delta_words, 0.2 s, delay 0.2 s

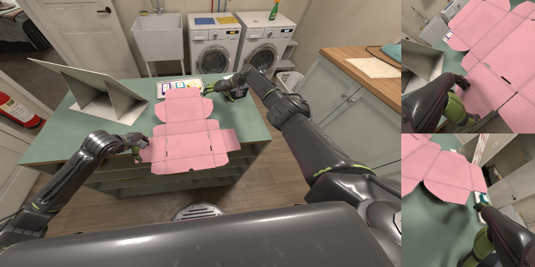R 101 521 609, -4 98 19, -96 -9 25, 96, tips 15 -36 106, 21 130 107, 4 130 108, -13 131 105, -31 125 83. L -256 532 277, 3 100 -10, -2 -9 -100, 69, tips 15 -4 125, 24 -90 125, 6 -88 125, -10 -40 66, -21 -39 59. Base. Head -6 55. Camera 1403, 0 82 57, 100 0 0

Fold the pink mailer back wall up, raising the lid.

R left 3 tipaway 0t499500500i500500500m500500500r500501500l500499500 L down 11 near 2 tipaway 0 open 4t500500500i500500499m500493502r500500499l500500500 B500500500
